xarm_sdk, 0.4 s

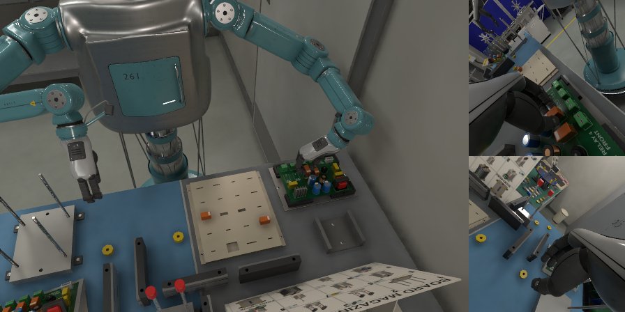R 445 -157 198, 0 0 -100, 100 0 0, 34, tips 15 23 124, 21 71 125, 4 71 125. L 397 433 44, 0 0 -100, -1 100 0, 10, tips 15 -34 124, 24 -59 125, 6 -59 125. Base. Camera 1000 47 892, -63 16 -76, 23 97 1
right.set_servo_cartesian([444.8, -157.3, 197.6, 180.0, -0.1, 90.3])
right.set_gripper_position(299)
right.move_thumb(15.3, 22.5, 124.5)
right.move_index(21.0, 71.2, 125.3)
right.move_middle(4.2, 71.2, 125.2)
left.set_servo_cartesian([396.9, 433.3, 44.3, -179.8, 0.1, -179.7])
left.set_gripper_position(91)
left.move_thumb(15.4, -33.8, 124.1)
left.move_index(24.2, -59.2, 125.3)
left.move_middle(5.8, -59.1, 125.5)
base.move(0.0, 0.0, 0.0)

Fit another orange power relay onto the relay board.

right.set_servo_cartesian([444.7, -157.3, 197.6, 180.0, -0.1, 90.3])
right.move_thumb(15.9, 22.1, 124.5)
right.move_middle(4.2, 71.3, 125.6)
left.set_servo_cartesian([396.7, 433.7, 40.8, -180.0, 0.1, -180.0])
left.set_gripper_position(0)
left.move_thumb(16.2, -44.7, 120.1)
left.move_index(23.1, -53.0, 123.4)
left.move_middle(5.6, -54.1, 123.0)
